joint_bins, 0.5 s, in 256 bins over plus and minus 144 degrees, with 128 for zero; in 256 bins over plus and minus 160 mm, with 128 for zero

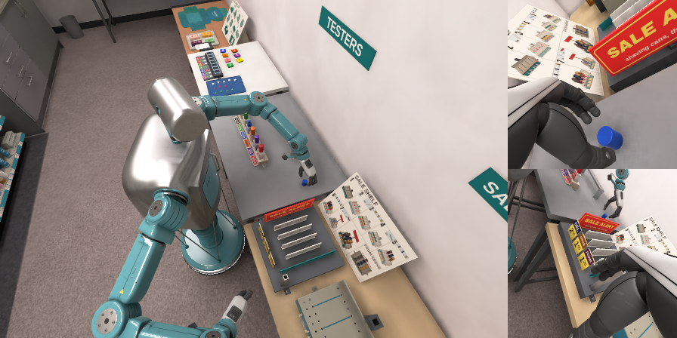R joints 124 116 -113 108 113 -81 -67, 280 -484 188, 0 0 -100, 51 86 0, 96, tips 15 -12 123, 24 105 124, 4 106 125. L joints 81 32 -98 73 88 -34 -10, 583 128 51, 0 0 -100, -65 76 0, 47, tips 15 -15 125, 24 -78 125, 6 -78 125. Torso joints 338. Base. Camera 355 -535 1114, -4 56 -83, 100 4 -2

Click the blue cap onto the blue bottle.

128 128 128 128 128 128 128 255 128 128 128 128 128 128 128 128 128 125 127 128 125 128 130 126 84 128 124 128 128 134 128 128 134 128 128 128 128 128
